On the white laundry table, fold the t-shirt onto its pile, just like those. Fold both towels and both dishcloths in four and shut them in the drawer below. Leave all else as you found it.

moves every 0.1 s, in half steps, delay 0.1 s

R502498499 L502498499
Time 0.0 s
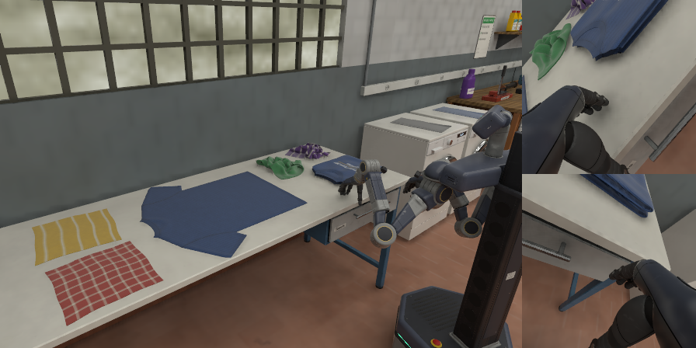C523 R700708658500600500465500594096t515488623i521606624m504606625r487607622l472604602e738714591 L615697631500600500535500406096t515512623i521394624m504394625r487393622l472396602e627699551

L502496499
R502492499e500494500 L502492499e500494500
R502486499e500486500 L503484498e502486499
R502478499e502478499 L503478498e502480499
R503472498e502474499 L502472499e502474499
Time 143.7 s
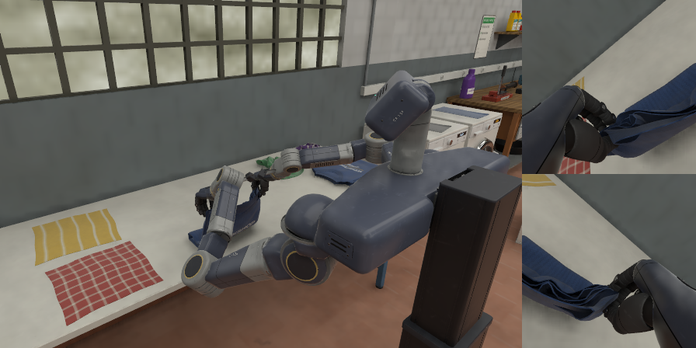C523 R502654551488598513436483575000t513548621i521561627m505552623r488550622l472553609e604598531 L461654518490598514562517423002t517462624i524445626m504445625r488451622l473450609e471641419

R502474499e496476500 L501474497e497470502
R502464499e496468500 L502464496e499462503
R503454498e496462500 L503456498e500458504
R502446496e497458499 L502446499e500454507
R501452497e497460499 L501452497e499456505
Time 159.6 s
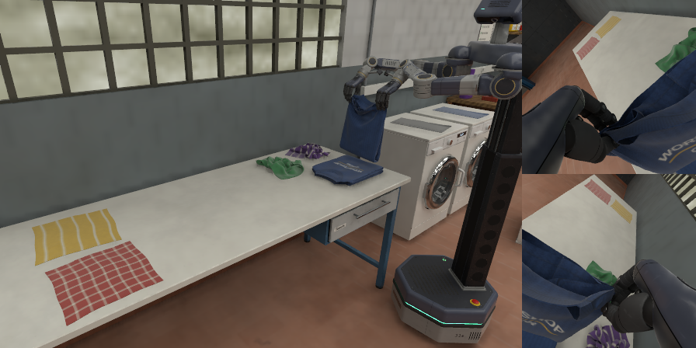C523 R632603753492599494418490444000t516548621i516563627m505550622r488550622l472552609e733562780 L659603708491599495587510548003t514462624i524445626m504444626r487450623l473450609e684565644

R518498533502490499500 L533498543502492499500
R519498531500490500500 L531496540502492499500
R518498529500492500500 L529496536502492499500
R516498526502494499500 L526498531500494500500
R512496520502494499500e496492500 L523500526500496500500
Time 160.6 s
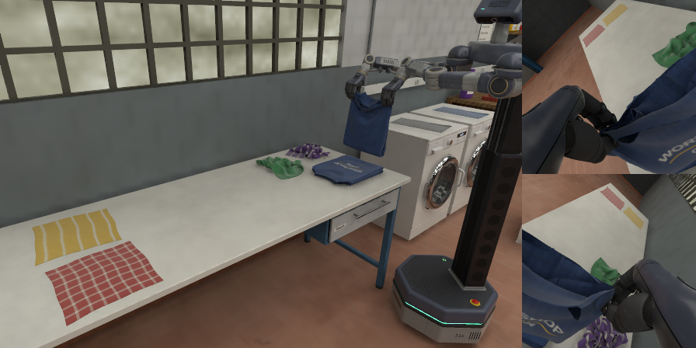C523 R638603767493600495425491434000t516548621i516563627m505550622r488550622l472552609e735564781 L671603726493600495581509558003t514462624i524445626m504444626r487450623l473450609e705560665

hold
L504498495
hold
hold
hold
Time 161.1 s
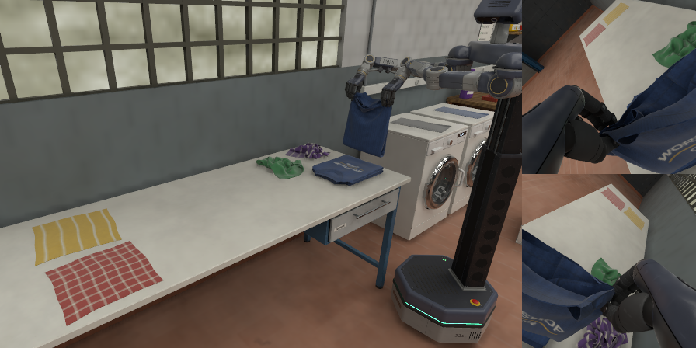C523 R638604767493600494426491434000t516548621i516563627m505550622r488550622l472552609e735564781 L671603726493600495581508558003t514462624i524445626m504444626r487450623l473450609e707560666

hold
R503496498 L506498494
R502494496
L503498493
hold
hold
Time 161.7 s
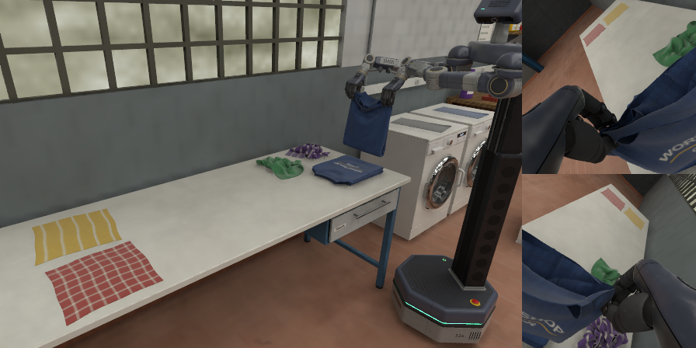C523 R638603767493600494426491434000t516548621i516563627m505550622r488550622l472552609e735564781 L671603725493600495581508558003t514462624i524445626m504444626r487450623l473450609e706560666

hold
hold
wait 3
R502500496 L504500495
R503510498e497514499 L504512495e503510501
R503528498e497530499 L502528496e504528502
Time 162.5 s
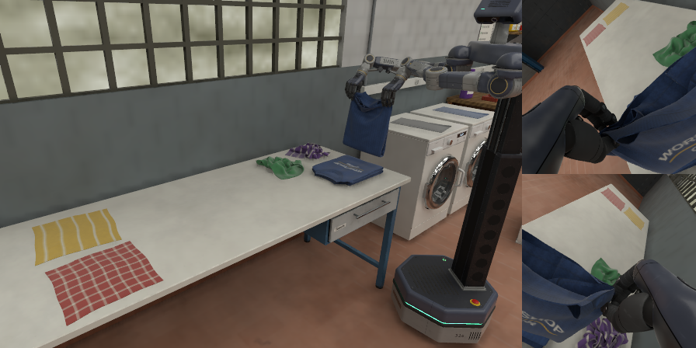C523 R638603767493600494426491434000t516548621i516563627m505550622r488550622l472552609e735564781 L672603725493600495581508558003t514462624i524445626m504444626r487450623l473450609e706560666

R503540498e497544499 L502538496e504542502
R502542496e497548499 L502542496e504544502
R502538496e497544499 L502540496e507540503
R503526498e499532498 L502528496e507530503
R503510498 L504510495
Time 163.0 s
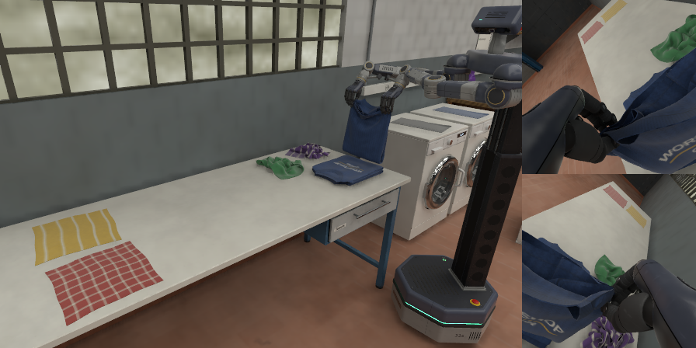C523 R638614767493600494426491434000t516548621i516563627m505550622r488550622l472552609e735574781 L671614725493600495581508558003t514462624i524445626m504444626r487450623l473450609e706571666

hold
hold
hold
hold
R501504497 L502502496502500499500
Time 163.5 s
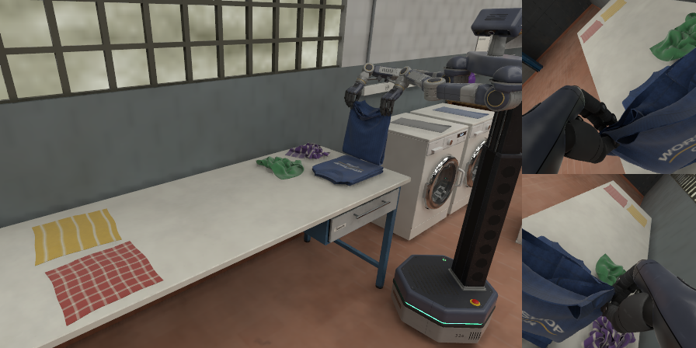C523 R638616767493600494426491434000t516548621i516563627m505550622r488550622l472552609e735576781 L671616725493600495581508558003t514462624i524445626m504444626r487450623l473450609e706573666

R502510496502500499500 L501504495
R501512495502500496500 L501504495502500499500
R501512495 L501504495503500498500
R502514496502500499500 L501504495
R500514496503500498500 L500506493501500497500
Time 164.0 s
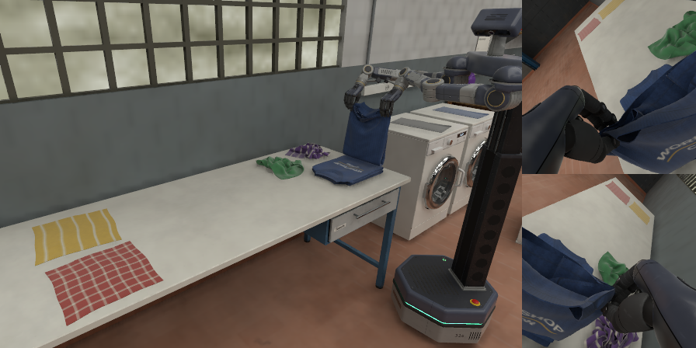C523 R638619767495600495425493434000t516548621i516563627m505549622r488550622l472552609e734577780 L671617725495600497581506558003t514462624i524445626m504444626r487450623l473450609e704574665

R495512491502500496500m500498499 L497506490502500496500
R490510487504500495500 L492508486504500495500
R489510486505500497500 L487510482504498495500
R489508486505500497500 L487510482504498495500
R489508486504500495500 L489510486504500495500
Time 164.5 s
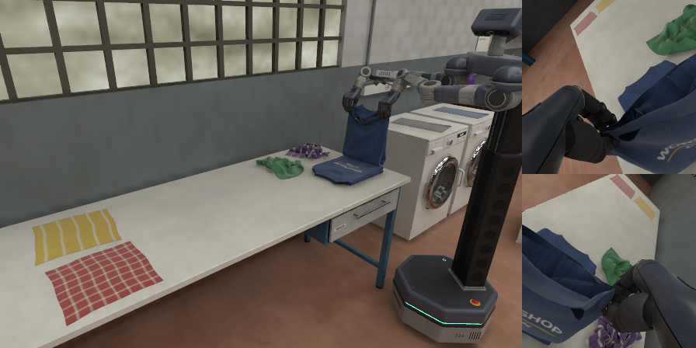C523 R635623765499600499425498434000t516548621i516563627m505549622r488550622l472552609e731577780 L668620723498600499581502559003t514462624i524445626m504444626r487450623l473450609e700576662

R489510486504500495500 L489510486504500495500
R486512485504500495500e470492493 L486512481503500493500
R481514481506500494500 L480516479505500492500
R480514479509500495500 L478518479505500492500
R480516479509500495500 L479516477506500494500
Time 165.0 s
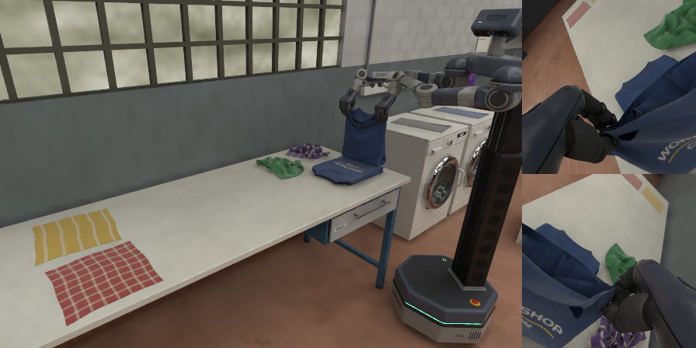C523 R631627761504600503425506434000t516548621i516563627m505549622r488550622l472552609e724576778 L664624719505600503581494558003t514462624i524445626m504444626r487450623l473450609e694579656

R480516479506500494500 L481516476506500494500
R481516481506500494500 L479516477506500491500
R483518480506500494500 L480518479506500491500
R481520481506500494500 L480520479505500492500
R480520479508500493500 L480522479506500494500e484506477
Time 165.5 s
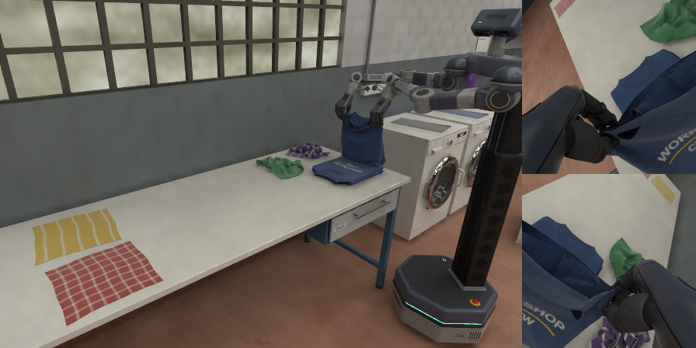C523 R625632756510599509426514434000t516548621i516563627m505549622r488550622l472552609e715575774 L658629714512599509580485558003t514462624i524445626m504444626r487450623l473450609e689583649

R482520478508500493500 L479524477506500494500
R480520479506500494500 L479522477505500492500
R481522481506500494500 L480522479505500492500
R481522481506500494500 L480522479508500493500
R484520482506500494500 L481522481506500494500
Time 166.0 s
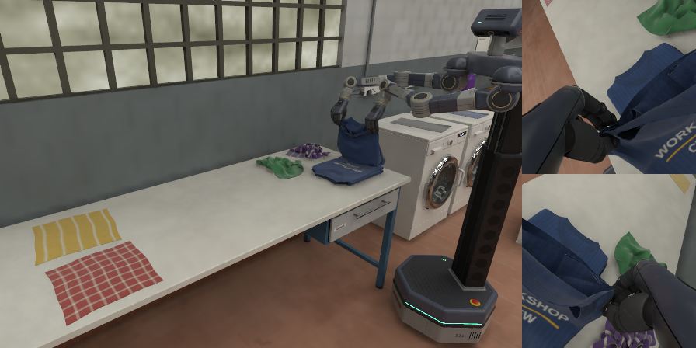C523 R619639751517597515427523435000t516548621i516563627m505549622r488550622l472552609e705576768 L651636709518597513579477557003t514462624i524445626m504444626r487450623l473450609e685586643

R492510486 L489512486502500496500
hold
hold
hold
hold
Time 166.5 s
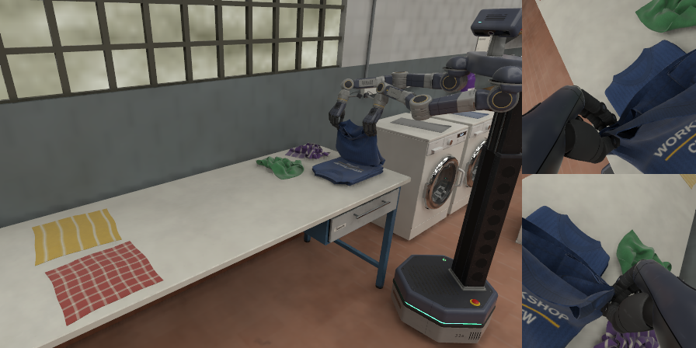C523 R617641750519597517428526436000t516548621i516563627m505549622r488550622l472552609e701577765 L649639707521597515579474556003t514462624i524445626m504444626r487450623l473450609e683588639

hold
R500498496
L501498497
L501498497
R503498498
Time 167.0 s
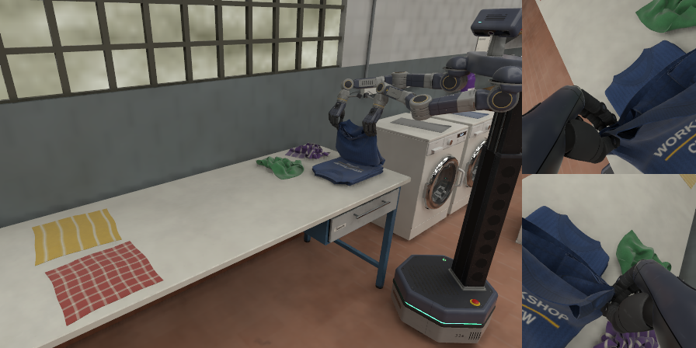C523 R617641750519597517428525436000t516548621i516563627m505549622r488550622l472552609e701577765 L649639707521597515579474556003t514462624i524445626m504444626r487450623l473450609e683588640

hold
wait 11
R504498500 L504498500
R508498502 L507498500 B502501500
R509498504e498492501 L509498504 B503502500
R509498504e501494502 L509500504 B504504500
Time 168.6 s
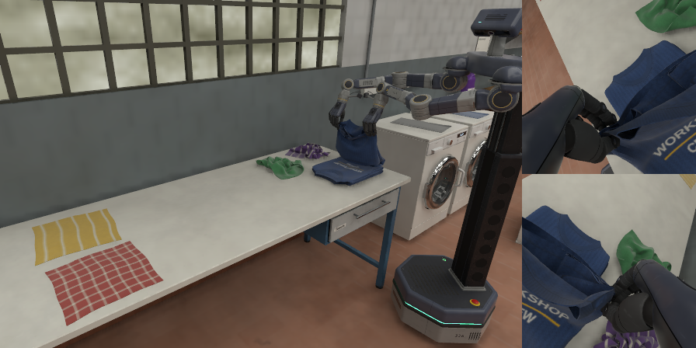C523 R617641750519597517428525436000t516548621i516563627m505549622r488550622l472552609e701577765 L649638708521597515579475556003t514462624i524445626m504444626r487450623l473450609e683588640

R510496505 L512498504 B505505500
R516496507 L515498505 B506505500
R517498508 L517500508 B506506501
R519498512 L517498513 B507507501
R520498514 L520496514 B508508500
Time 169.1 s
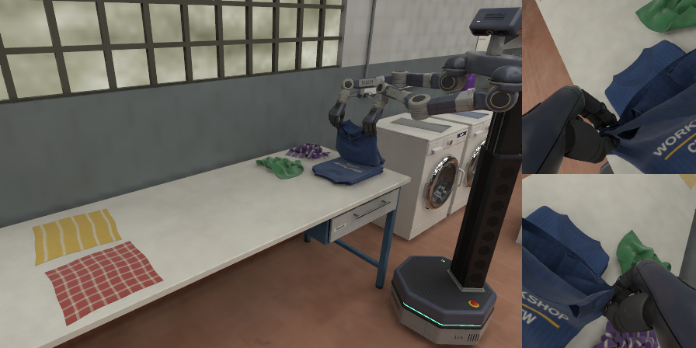C523 R617641750519597517428525436000t516548621i516563627m505549622r488550622l472552609e701576765 L649639707521597515579474556003t514462624i524445626m504444626r487450623l473450609e682588639

R520498514 L522498513 B509508500
R523498514 L522498513 B510509500
R524498516 L523498514 B511509500
R525498518 L524498516 B511510500
R525498518 L525498518 B511510501
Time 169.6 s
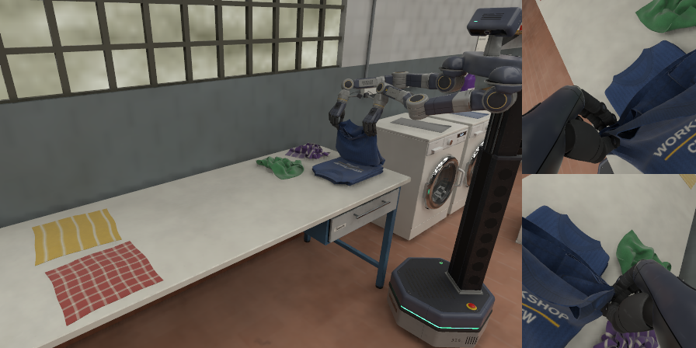C523 R617641750519597517428525436000t516548621i516563627m505549622r488550622l472552609e701576764 L649639707521597515579474556003t514462624i524445626m504444626r487450623l473450609e679587639

R528496518e519494512 L528498518 B511511501
R528496518 L528498518 B512511500
R528496518 L528498518 B512511500
R526498519 L528498518 B512511500
R527500521 L528498518 B512511501
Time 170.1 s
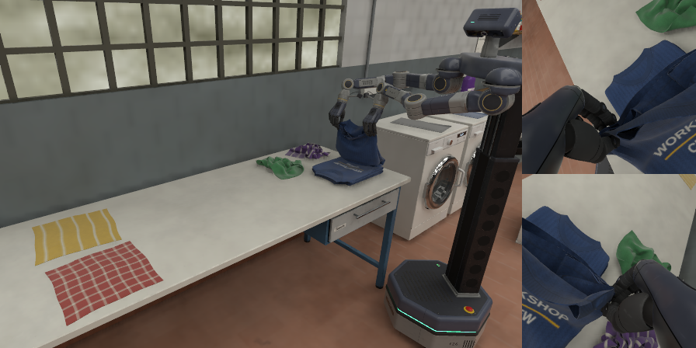C523 R617641750519597517428525435000t516548621i516563627m505549622r488550622l472552609e701576762 L649639707521597515578474557003t514462624i524445626m504444626r487450623l473450609e677587638

R529498520 L526498519 B512511501
R528498518 L526498519 B512511500
R528498518 L527498517 B512511500
R527496517 L527498517 B511510500
R524498516 L525498515 B511510500
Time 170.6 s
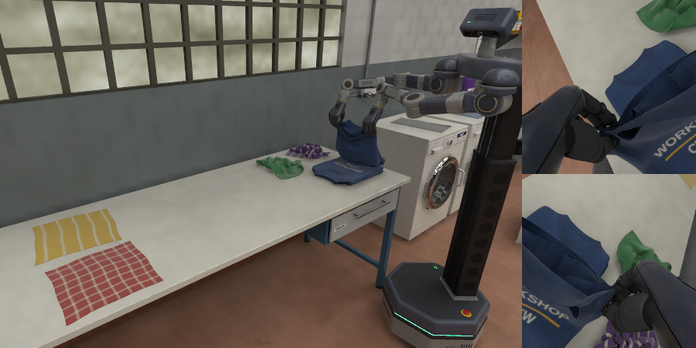C523 R617641750519597517428525435000t516548621i516563627m505549622r488550622l472552609e701577758 L649639707521597515578474557003t514462624i524445626m504444626r487450623l473450609e675586638

R522498517 L525498515 B510509500
R521498515e512494504 L523498514 B510509501
R523498514 L520498514 B509508501
R519496512 L519498512 B509508500
R518498510 L518498510 B508507500
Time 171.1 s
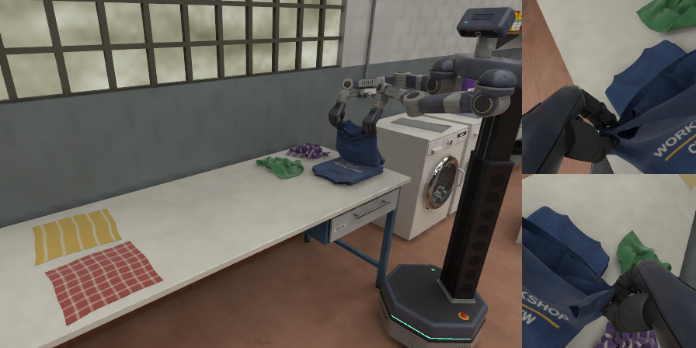C523 R617641749519597517428525435000t516548621i516563627m505549622r488550622l472552609e700576755 L649639707521597515578474557003t514462624i524445626m504444626r487450623l473450609e675584637

R516498511 L517498508 B507506500
R515498510 L515498505 B505505500
R514498508 L515498505 B505505500
R512498504 L512498504 B504504500
R508496502 L508498502 B503503500
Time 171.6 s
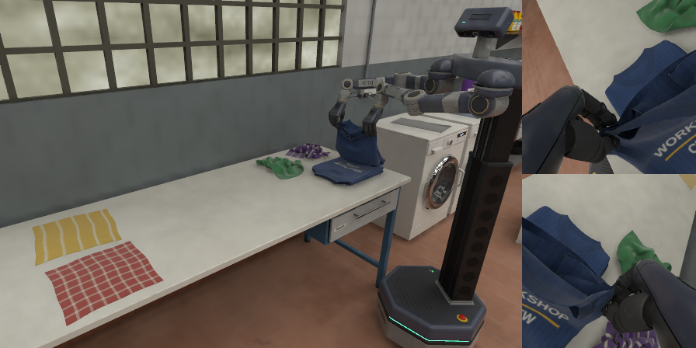C523 R617641750519597517428525435000t516548621i516563627m505549622r488550622l472552609e700576753 L649639707521597515578475557003t514462624i524445626m504444626r487450623l473450609e675583637

L506498499 B502502500
R504498500
hold
hold
hold
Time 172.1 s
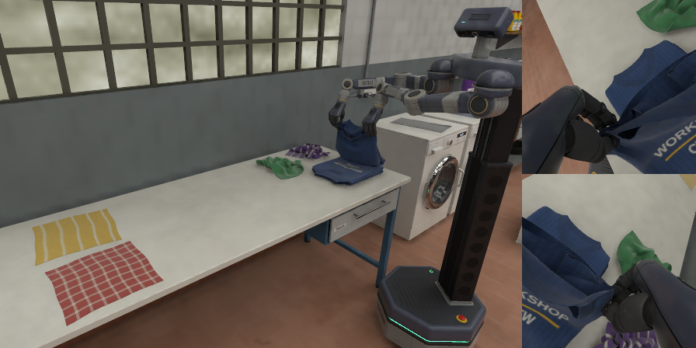C523 R617641749519597517428525435000t516548621i516563627m505549622r488550622l472552609e700576752 L649639707521597515578474557003t514462624i524445626m504444626r487450623l473450609e676582637

hold
hold
hold
hold
R503496498e497506499 Le504502502
Re498510501 L504496495e502506503
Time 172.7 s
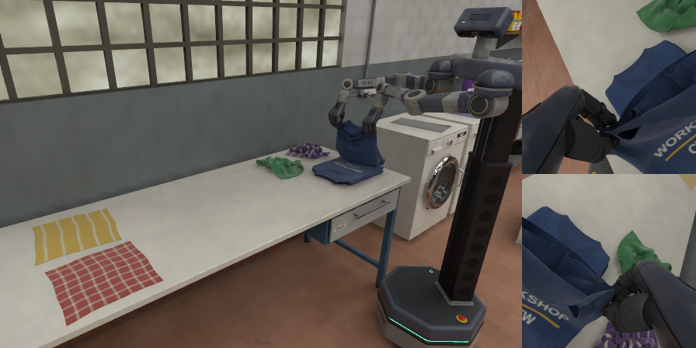C523 R617641749519597517428525435000t516548621i516563627m505549622r488550622l472552609e700576752 L649639707521597515578474557003t514462624i524445626m504444626r487450623l473450609e676582637

Re498512501 Le499510503
Re498514501 L502496496e500512504
Re497516499 Le503516505
Re497518499 Le503516505
Re497520499 Le503516505
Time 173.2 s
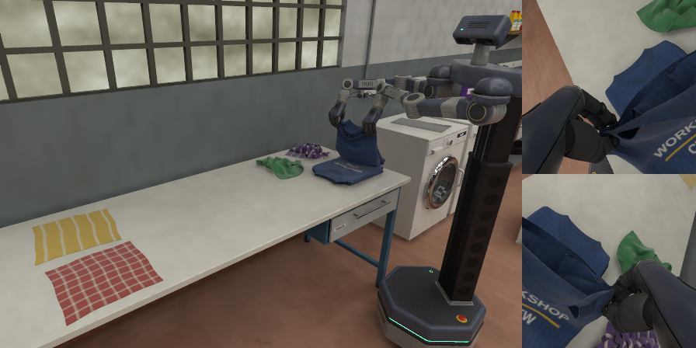C523 R617641749519597517428525435000t516548621i516563627m505549622r488550622l472552609e700580752 L649638707521597515578474557003t514462624i524445626m504444626r487450623l473450609e675586637

Re497520499 Le503516505
Re495522499 Le506516506
Re495520499 Le506514506
Re495520499 Le507512508
Re495520499 Le509514506
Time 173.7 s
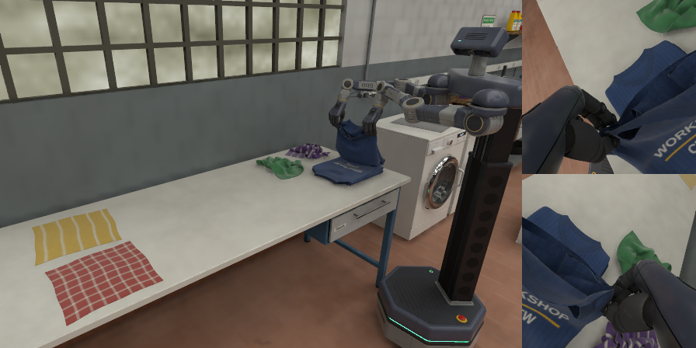C523 R617641749519597517428525435000t516548621i516563627m505549622r488550622l472552609e701585752 L649638707521597515578475557003t514462624i524445626m504444626r487450623l473450609e675591638

Re495516499 Le509512506
Re495512499 L504500495e508508505
R502500496e495510499 Le507504503
L502500496
hold
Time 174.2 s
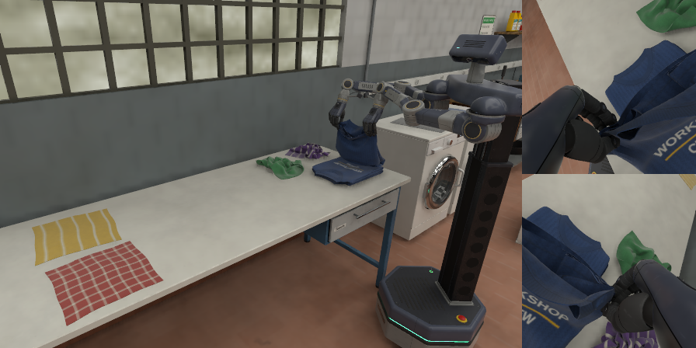C523 R617641749519597517428525435000t516548621i516563627m505549622r488550622l472552609e700589752 L649638707521597515578474557003t514462624i524445626m504444626r487450623l473450609e676594638

R502498499
hold
hold
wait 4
R494510490503500498500 L492510486502500496500
R482522483506500494500 L482524478506500494500
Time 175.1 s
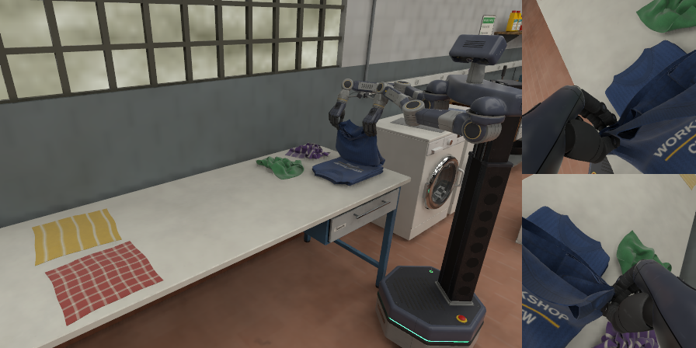C523 R617641749519597517428526435000t516548621i516563627m505549622r488550622l472552609e700589752 L649639707521597515578474557003t514462624i524445626m504444626r487450623l473450609e676594639

R475526478508500493500 L477530474506500491500
R476526480508500493500 L477528474506500491500
R479526480506500494500 L480528475505500492500
R481526481506500494500 L481528476505500492500
R481526481508500493500 L482528478505500492500
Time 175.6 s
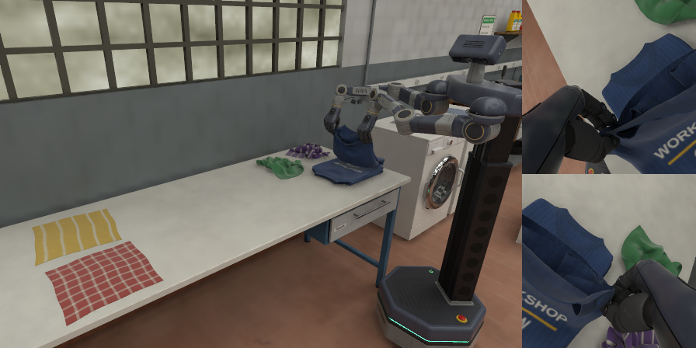C523 R610649744526594523430534437000t516548621i516563627m505549622r488550622l472552609e691590750 L642647701528594520576466555003t514462624i524445626m504444626r487450623l473450609e665602631

R479526480508500493500 L481528476505500492500
R479526480506500494500e461502482 L478528476506500494500
R479526480507500496500 L479530477506500494500
R480526482507500496500 L482528478505500492500
R481528481506500494500 L482528478505500492500
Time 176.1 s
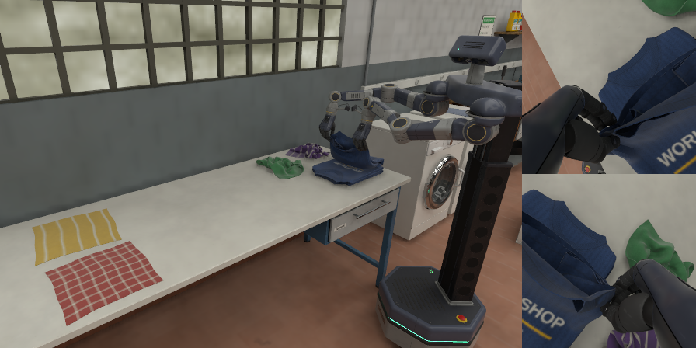C523 R604657740531591528432542440000t516548621i516563627m505549622r488550622l472552609e681592746 L636655696534591524573458553003t514462624i524445626m504444626r487450623l473450609e659610623

R481528481506500494500 L479530477506500494500
R480526482507500496500 L479532477506500494500e485514476
R480526482507500496500 L479530477506500494500
R481526481504500495500 L481528476504500495500
R481526481504500495500 L483528480504500495500
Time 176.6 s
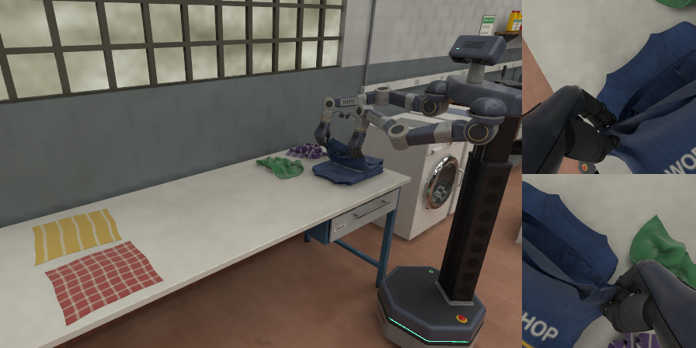C523 R598665736536587533435549442000t516548621i516563627m505549622r488550622l472552609e672595740 L630664690540587529571451551003t514463624i524445626m504444626r487450623l473450609e655615616

R483524484505500497500 L485526483504500495500
R485522483505500497500 L485524483504500495500
R485522483504500495500 L485526483504500495500
R485524483504500495500 L484526482504500495500
R485524483505500497500 L484524482502500496500
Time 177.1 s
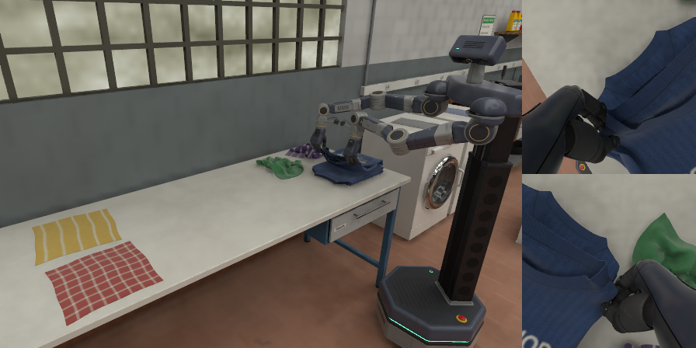C523 R593672732541584536437554444000t516548621i516563627m505549622r488550622l472552609e663599732 L625672686544584532568446549003t514463624i524445626m504444626r487450623l473450609e654619612

R484522482503500498500 L485524483502500496500
R485522483503500498500 L485524483504500495500
R487520487503500498500 L486522485
R490518487503500498500 L489520486502500499500
R492516486503498498500 L490518487502500499500
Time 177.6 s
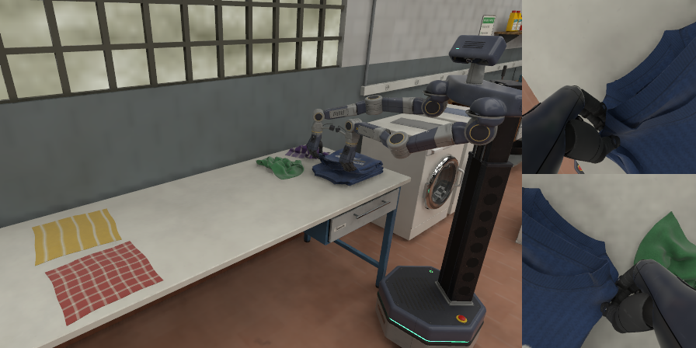C523 R588679728543582538439558446000t516548621i516563627m505549622r488550622l472552609e656604723 L621678683547582534567442547003t514463624i524445626m504444626r487450623l473450609e653622609

R493516488 L491518489502500496500
R493516488502500499500 L491518489
R494514490503500498500 L493516488502500499500
R498508492 L497508490
hold
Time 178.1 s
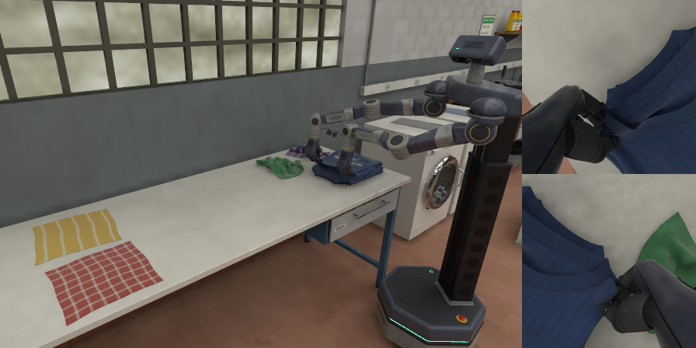C523 R585684726545580541440560447000t516548621i516563627m505549622r488550622l472552609e651607714 L618684680549580535565440546003t514463624i524445626m504444626r487450623l473450609e654623608

hold
hold
hold
hold
R507496496
hold
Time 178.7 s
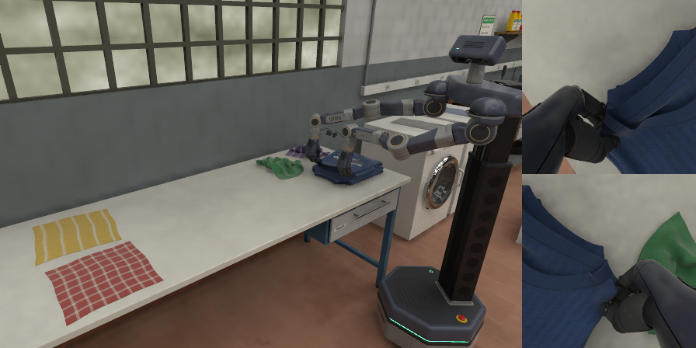C523 R585684726544580541440560447000t516548621i516563627m505548622r488550622l472552609e650608713 L618684680549580535565440546003t514463624i524445626m504444626r487450623l473450609e654624608

hold
hold
R504496495499500498500
Ri504474490 Lt505464482
R505498497t503519490i504477492m500499500r500501500l500501500 Lt504469485i496517492m501509495r500501499l499499500
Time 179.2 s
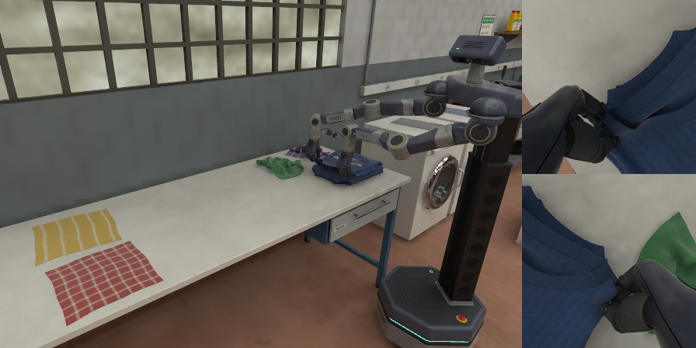C523 R586683726545580540441560447000t516548621i516563627m505548622r488550622l472552609e650608713 L618684680549580535565440546003t514463624i524445626m504444626r487450623l473450609e654624608

Rt500506497i503482494m500504502r500504500l500504500 Lt502483494i497508497m500504498r500497499l499495500
Rt497492502i501491497m499508503r500506500l500506500 Lt501497499i498500499m500500499r500494499l500494500
Rt497489503i500493498m499508503r500506500l500506500 Lt501501500i500499499m500499500r500493499l500494500
Rt497489503i500494498 Lr500494499l500495500
Rt498491502m500503501r500503500l500504500 Lt501500500i500500499m500499500r500497500l500496500
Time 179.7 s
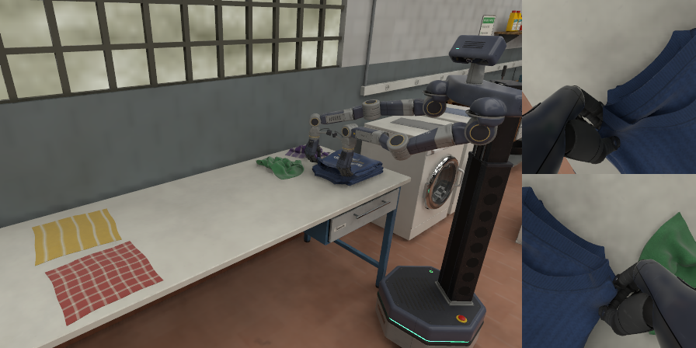C523 R586684726545580540441560447001t516541623i521559626m504555624r488556622l472557609e650608713 L618684680549580535565440546006t514464625i521442626m504443626r487445622l472444609e654624608

Rt499493500i500500499m500503500r500503500l500503500 Lt501501499i500498499m500498499r500497500l500496500
Rt500498500i500502500 Lm500498499
Rt501502499 Lr500499500
Rt501501500i500504501m500502501r500502500l500503500 Lt501503500i500497500m500497500r500497500l500497500
Rt500499499m500503500r500503500 Lr500498500
Rt500499500 Lt500502501i500499501
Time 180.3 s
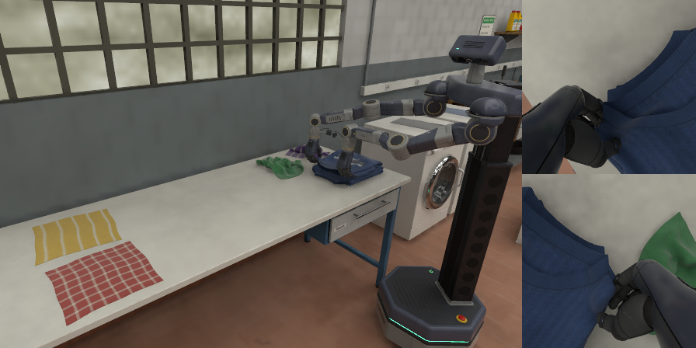C523 R586684726545580540441560447011t515533624i521559625m504560625r488560622l472562609e650608713 L618684680549580535565440546012t515467624i521439625m504440625r487440621l472438609e654624608

Rt500499500i500501500 Li500499501
Lt500496499i500501500m500501500r500504500l500504500
Lt500491498i500503499m500503500r500505500l500505500
Rt500498500i500502500m500501500r500501500l500502500 Lt500493498
Rm500502500r500502500l500503500 Lt500497500i500501500m500501500r500501500l500501500
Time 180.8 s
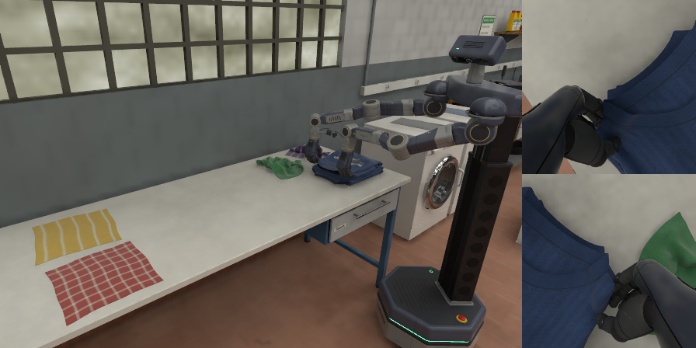C523 R586684726545580540441560447015t515532624i521562626m504562625r488563622l472564609e650608713 L618684680549580535565440546009t516464623i521439625m504440625r487442621l472440609e654624608

Rt500498500i500502500 Lt500503500i500499500m500498500r500496500l500496500
Lt499507501i500497500m500496500r500493500l500493500
hold
hold
Rt500499500i500501500m500501500r500501500l501501500 Lt500503500i500499500m500498500r500498500l500498500
Rt500497500i500503500m500503500r500503500l501502500 Lt500503500i500497500m500497500r500497500l500497500
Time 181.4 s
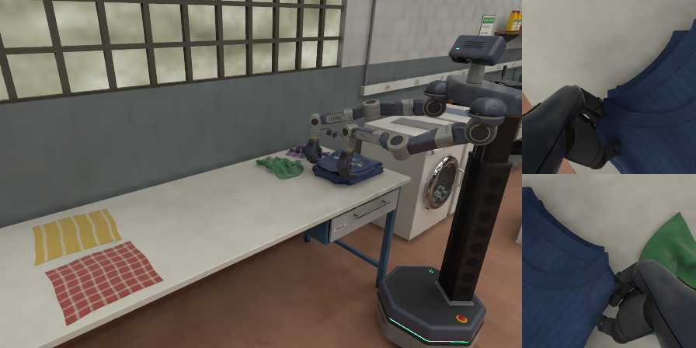C523 R586684726545580540441560447019t515530624i521564626m504564625r488565622l472567609e650608713 L618684680549580535565440546018t515470624i521436625m504436625r487436621l472434609e654624608

Rl500502500 Lt500503500
hold
Ri500501500l500501500 Lt500502500i500498500m500498500r500498500l501498500
Rt501498500i500502500m500502500r500502500l500503500 Lt500503500i500498500m500497500r500497500l501497500
hold
Rt500498500 Ll500499500
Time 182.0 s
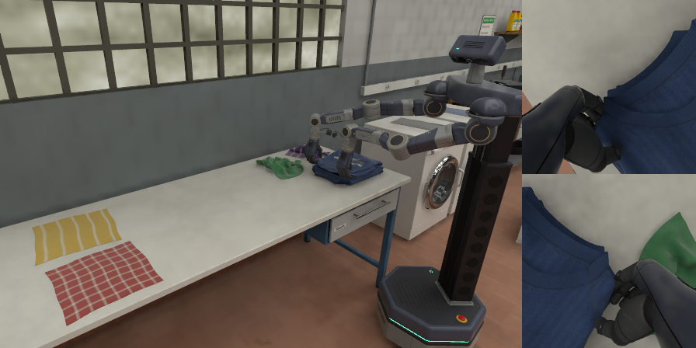C523 R586684726545580540441560447027t515526624i521568626m504568625r488568622l472571609e650608713 L618684680549580535565440546028t515474624i521432625m504432625r487431621l473429609e654624608

Ri500501500m500501500r500501500 Lt500502500i500498500m500498500r500498500l500498500
Rt500497500i500503500m500503500r500503500l500502500 Lt500503500i500497500m500498500r500498500l500497500
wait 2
Rl500501500 Lt501502500i500498500m500498500r500498500l500498500
Rt500497500i500502500m500502500r500502500l500503500 Lt501503500i500498500m500497500r500497500l500498500
hold
